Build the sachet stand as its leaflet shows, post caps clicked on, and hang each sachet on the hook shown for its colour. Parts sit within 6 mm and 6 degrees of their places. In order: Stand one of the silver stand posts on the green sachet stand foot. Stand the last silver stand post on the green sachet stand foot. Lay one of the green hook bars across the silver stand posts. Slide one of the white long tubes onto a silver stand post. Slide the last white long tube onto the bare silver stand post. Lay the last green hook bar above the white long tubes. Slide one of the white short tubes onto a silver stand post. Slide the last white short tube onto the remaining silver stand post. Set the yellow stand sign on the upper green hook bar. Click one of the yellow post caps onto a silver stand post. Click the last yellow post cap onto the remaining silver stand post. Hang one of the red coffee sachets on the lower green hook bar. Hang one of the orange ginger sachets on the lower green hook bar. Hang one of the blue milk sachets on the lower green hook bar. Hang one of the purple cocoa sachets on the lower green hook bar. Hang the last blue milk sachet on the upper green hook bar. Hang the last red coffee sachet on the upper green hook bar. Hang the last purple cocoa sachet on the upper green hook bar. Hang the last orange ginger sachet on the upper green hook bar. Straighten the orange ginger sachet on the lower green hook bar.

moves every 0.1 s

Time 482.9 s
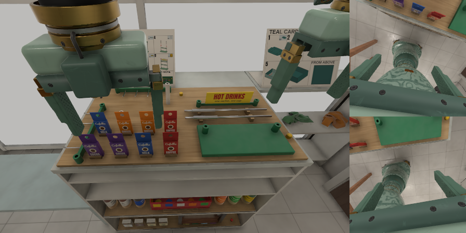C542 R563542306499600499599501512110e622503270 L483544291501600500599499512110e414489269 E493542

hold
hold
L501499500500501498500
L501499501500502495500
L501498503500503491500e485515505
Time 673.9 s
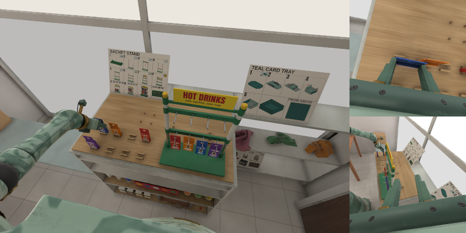C550 R620549318427542555540460583031e640552224 L409664372513585551597500476047e400592277 E512550

L541477469494505501500
L545477469494504501500
L547478471495504500500
L548478473496504500500
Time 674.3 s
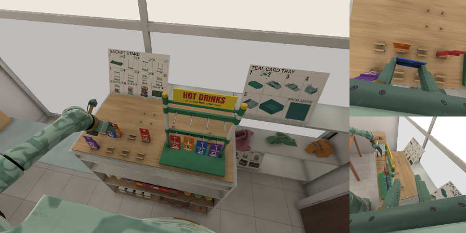C550 R620549318427542555540460583031e640552224 L427654360514589544595500470047e394591270 E512550

L548478474496503501500
L549478475497502501500
L550477477497502500500
L550477479
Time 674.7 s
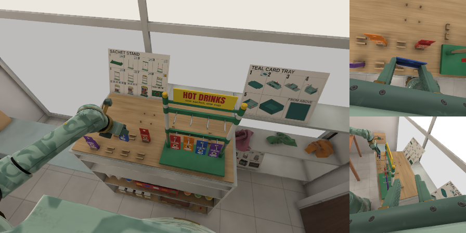C550 R620549318427542555540460583031e640552224 L447645350514591540594500467047e396593269 E512550

L550477479
L551477480
L551477481500499500500
L552477482501499500500
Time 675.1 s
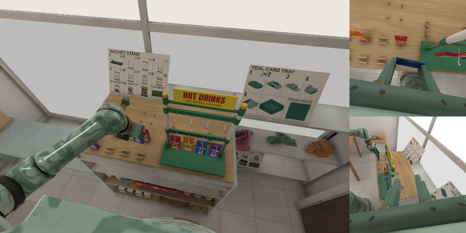C550 R620549318427542555540460583031e640552224 L468636342514591540595500468047e405598272 E512550

L551476483502498499500
L551476483503497498500
L550476483505497498500
L550476482506496498500
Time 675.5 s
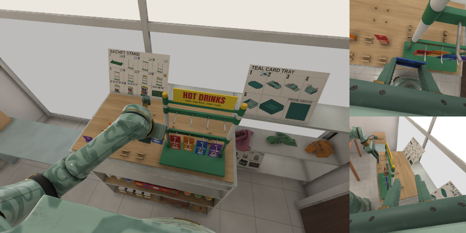C550 R620549318427542555540461583031e640552224 L489626335514588545596500471047e421605276 E512550

L544477484507494498500
L535481487507494498500
L522487491506495499500
L510494495
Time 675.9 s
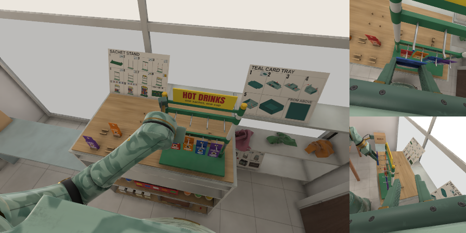C550 R620549318427542555540460583031e640552224 L502619330511583554598501479047e437610274 E512550

hold
L499500500
hold
hold
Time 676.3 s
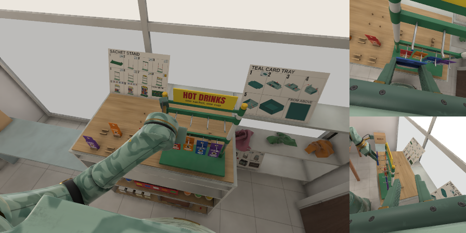C550 R620549318427542555540460583031e640552224 L502619330511583554598501479047e439610274 E512550

hold
L499499500
hold
L499500499
L499500499
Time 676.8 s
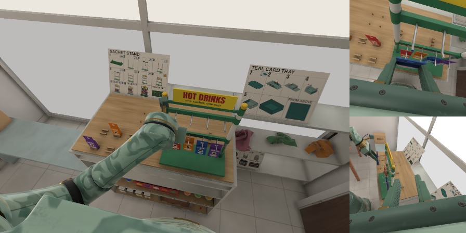C550 R620549318427542555540460583031e640552224 L502619330511583554598501479047e439610274 E512550

hold
L500500501
L502502509501500500500
L504503517
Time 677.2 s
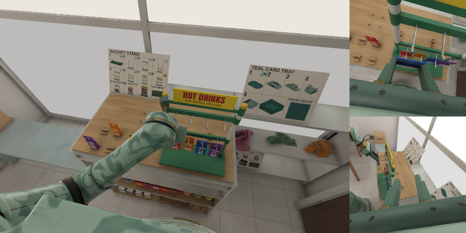C550 R620549318427542555540460583031e640552224 L502620332511583555598501479047e438610275 E512550

L504504519501500499500
L503504517
L503503517
L503501517
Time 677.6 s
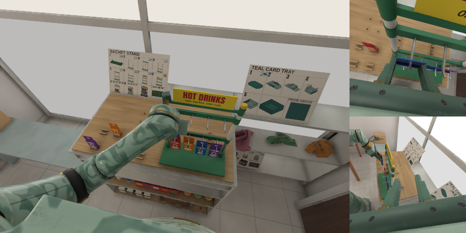C550 R620549318427542555540460583031e640552224 L504621340511583555598500479047e438607279 E512550

L503501515
L502502511500500500510
L501502505500500500504
hold
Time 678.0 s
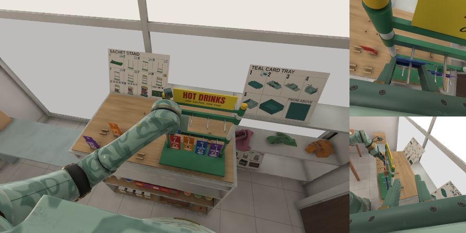C550 R620549318427542555540461583031e640552224 L505622343512583555598500479047e439606282 E512550

hold
hold
hold
hold
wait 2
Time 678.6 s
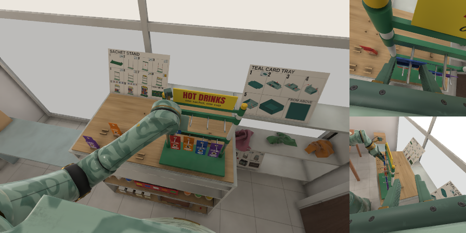C550 R620549318427542555540460583031e640552224 L505622343512583555598500479051e439606282 E512550

L498487492
L496476484e507504494
L494477483e505504493
L492488488501500500508
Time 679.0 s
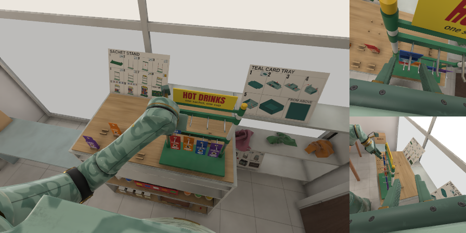C550 R620549318427542555540460583031e640552224 L503615338512583555598500479051e441607280 E512550

L485508497501501500500
L476526505501502500505
L468539510501502500500
L464544511501502499500
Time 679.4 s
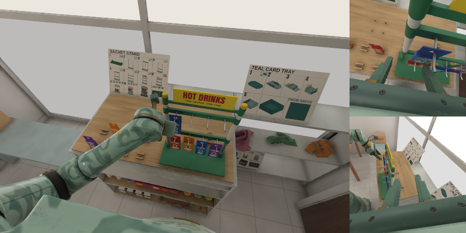C550 R620549318427542555540461583031e640552224 L493626340513582556597500477064e427606278 E512550

L463545512502502499500
L462544513503501499500
L463544516503500499500
L463544519503499499500
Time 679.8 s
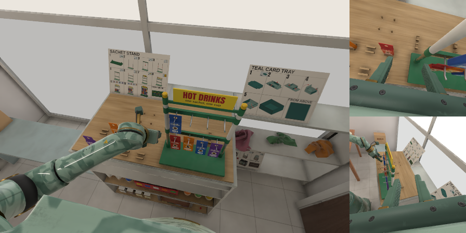C550 R620549318427542555540460583031e640552224 L477645347514579559597500477064e410601274 E512550

L464544521503499499500e482491497
L466542521503498499500e489493500
L471535519
L478527514502499500500
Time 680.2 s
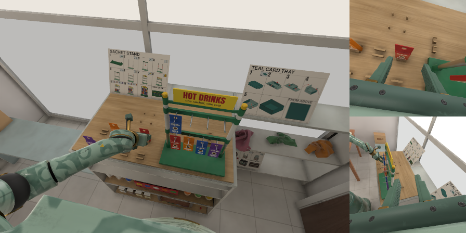C550 R620549318427542555540460583031e640552224 L464661355513577562598500479064e406599273 E512550

L488515508
hold
hold
hold
hold
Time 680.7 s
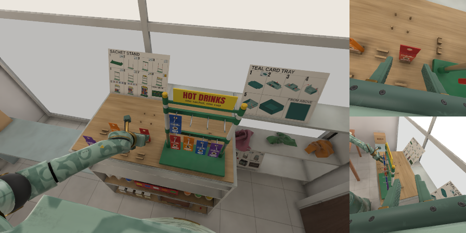C550 R620549318427542555540460583031e640552224 L462663356513577563598500479064e406599273 E512550

L501510508
L503520517499499500500
L504523519
L504519516
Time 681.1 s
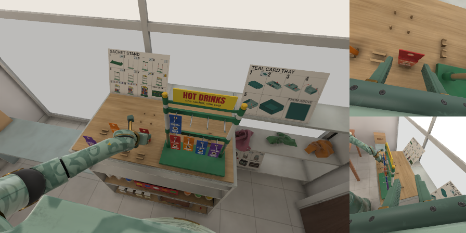C550 R620549318427542555540461583031e640552224 L463671362512577562598500480064e412600277 E512550

L503514512
L502509508
L501504503
hold
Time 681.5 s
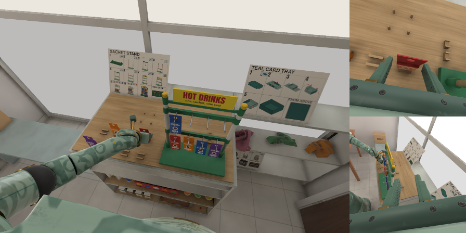C550 R620549318427542555540460583031e640552224 L464674365513577562598500480064e416601279 E512550

hold
L499500500500500500478
hold
hold
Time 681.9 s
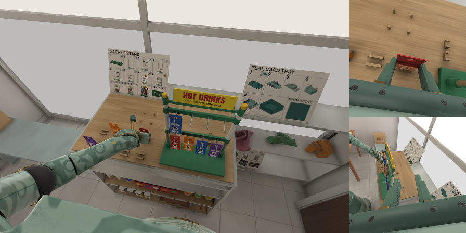C550 R620549318427542555540460583031e640552224 L464674366513577562598500480047e416601279 E512550

hold
L500498500
L500489500500500500494
L501479498
L506475492499501500500
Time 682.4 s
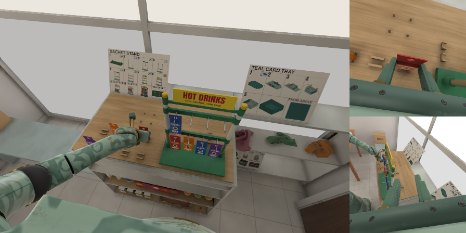C550 R620549318427542555540461583031e640552224 L464669365513577562598500480047e414600279 E512550

L513474485497502500500
L521471477495502501500
L527468470494503502500e496499499
L530467466494503502500
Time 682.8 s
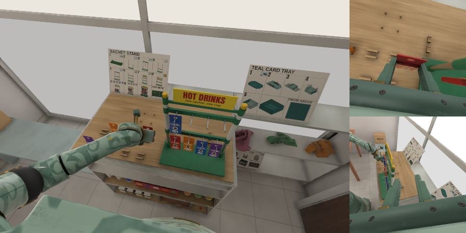C550 R620549318427542555540460583031e640551224 L473656355514581556597500476047e411600278 E512550

L530466465494503501500
L530467465494502501500
L531467465495502501500
L533467466e521510499
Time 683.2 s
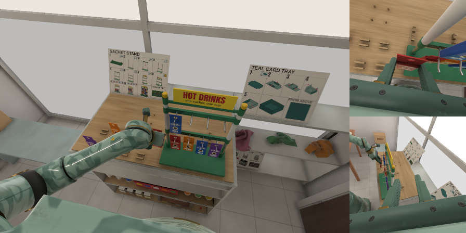C550 R620549318427542555540460583031e640552224 L486643340514585550596499473047e414602276 E512550

L535466469e528512499
L538466474502499500500e537514498
L541467478505497499500e544515496
L544467484507496498500e550513496
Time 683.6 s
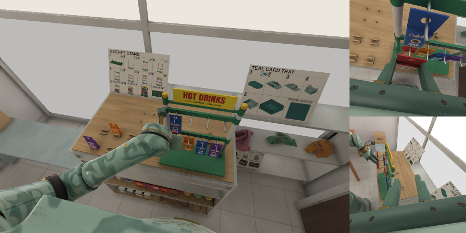C550 R620549318427542555540460583031e640552224 L502629329514583554597500475047e428607275 E512550

L544469488508496498500e551510497
L538474493507496498500e545505498
L529481495506497499500
L516489498
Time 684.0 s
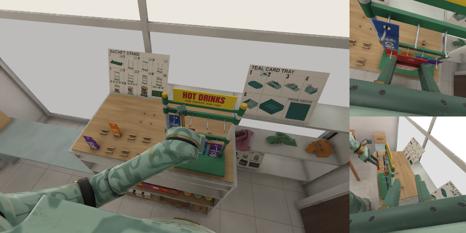C550 R620549318427542555540461583031e640552224 L516620327512578562598501479047e446610274 E512550

L505496499502500499500
L500499500
hold
L500500501
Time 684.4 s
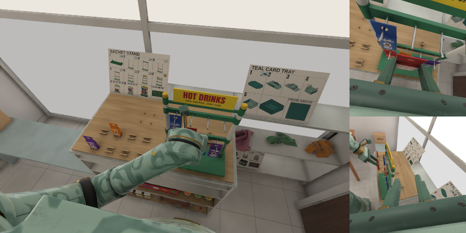C550 R620549318427542555540460583031e640552224 L517619327513577562598500479047e448610274 E512550

L502501508
L503503516
L503504519
L503504518
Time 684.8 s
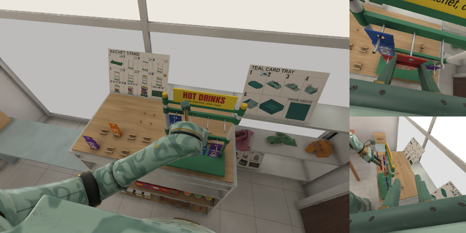C550 R620549318427542555540460583031e640552224 L518621333513577562598500480047e448609277 E512550

L503503517
L503501517501500500500e500492515
L503502514
L502502511500500500510
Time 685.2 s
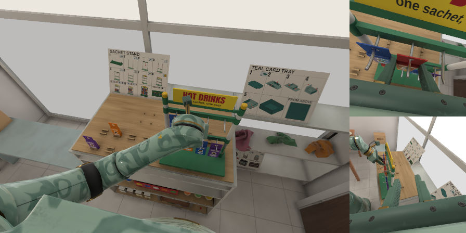C550 R620549318427542555540460583031e640552224 L519622339513577563598500480047e448606283 E512550

L501502506500500500504
hold
hold
L499499499
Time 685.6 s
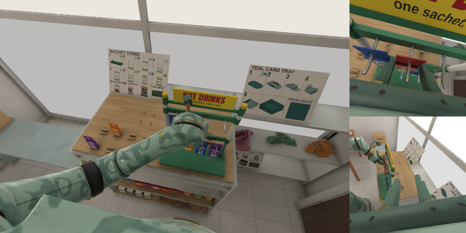C550 R620549318427542555540460583031e640552224 L520622340513577563598500480051e448605284 E512550

hold
hold
hold
hold
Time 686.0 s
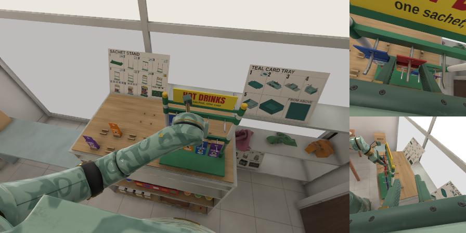C550 R620549318427542555540460583031e640552224 L520622340513577563598500480051e448605284 E512550

hold
hold
hold
L497487490
L494475479500500500504
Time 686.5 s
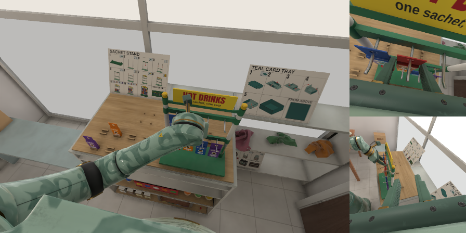C550 R620549318427542555540461583031e640552224 L519621339513577563598500480051e449606282 E512550

L490471475499501500500
L484476478497501501509
L469488487494501502500e495508484
L454501495491501503500e480507486
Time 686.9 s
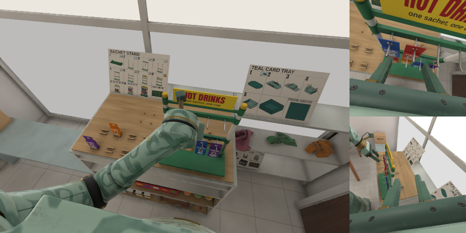C550 R620549318427542555540460583031e640552224 L512611331513580559598500478064e450610275 E512550

L444511501490501503500e467505488
L441516503490502503500e459502489
L441519504491502502500e452498491
L442521505492501502500
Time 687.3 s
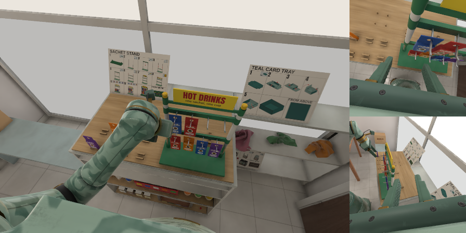C550 R620549318427542555540460583031e640552224 L489617332512587547597500475064e433610271 E512550

L442522505493501502500
L442522505494501502500
L443522505495500502500
L443523505497500501500
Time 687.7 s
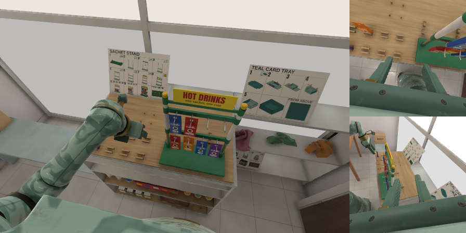C550 R620549318427542555540460583031e640552224 L465626334511591539597500474064e412605265 E512550

L444523505498500501500e461483476
L444524505e467484476
L444525505e473485476
L444525506e477486478
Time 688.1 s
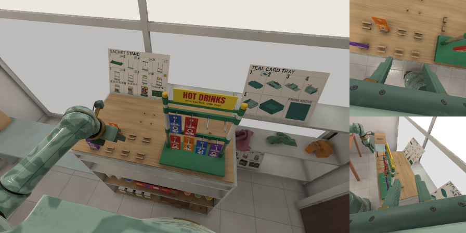C550 R620549318427542555540460583031e640552224 L442637336510592537597499474064e397598255 E512550

L445525507501499500500e483488480
L446526508502498500500
L447528509504498499500
L448529510505498499500
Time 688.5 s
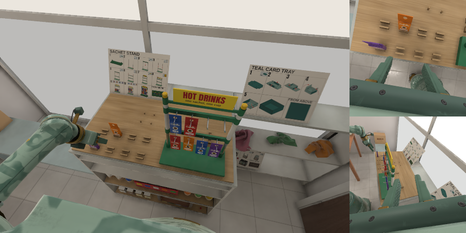C550 R620549318427542555540460583031e640552224 L419648340511591540597499476064e391594248 E512550

L449530512506498499500
L451529514506498499500e503503500
L459525513506498500500
L471520510505498500500
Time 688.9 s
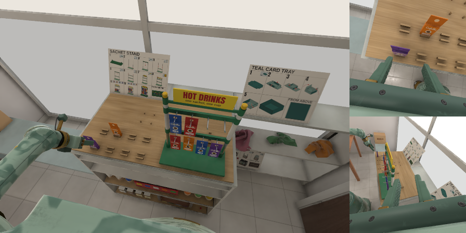C550 R620548318427542555540460583031e641552224 L399659345511587548598499479064e391594248 E512550

L485511505
L495504501
hold
L501500500
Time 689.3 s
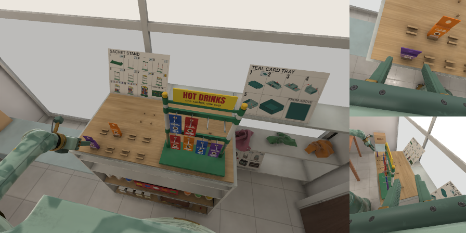C550 R620549318427542555540460583031e640552224 L395662346511586550598499480064e392594249 E512550

hold
hold
L501500500
L502500501
hold
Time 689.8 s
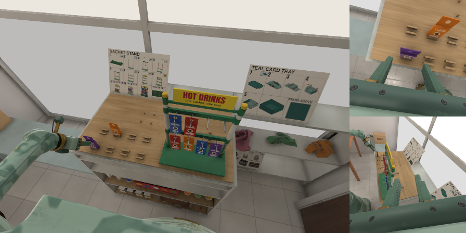C550 R620549318427542555540460583031e640552224 L395662347511586550598499480064e392595249 E512550

hold
hold
L501511506
L502522512501500499500
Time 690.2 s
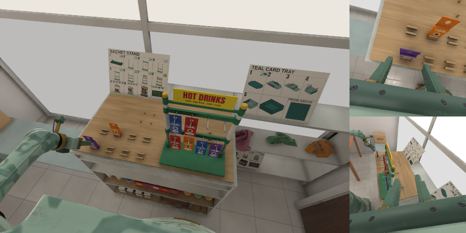C550 R620548318427542555540460583031e640552224 L395664348511586550598499480064e393595251 E512550

L504526514
L504522512
L502516509
L501511505
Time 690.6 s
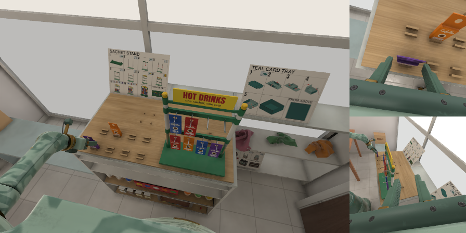C550 R620549318427542555540461583031e640552224 L397673353512586550598498480064e399599258 E512550

L500505503
hold
L500500500
L500500499500500500478
